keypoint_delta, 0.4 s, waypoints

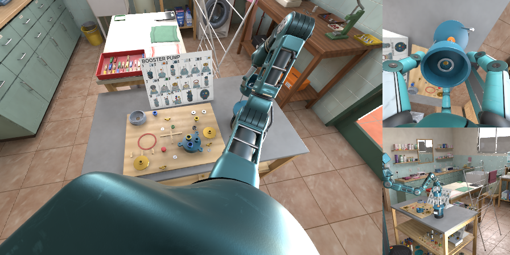R 264 412 486, 0 100 0, 1 0 -100, 92, tips 0 -56 152, 46 27 152, -47 27 152. Base. Head 34 57. Camera 737, 0 84 54, 100 0 0

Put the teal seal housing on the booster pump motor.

R526504492506501486498501516t500522497i472483494m530483494 B500500500 E499500
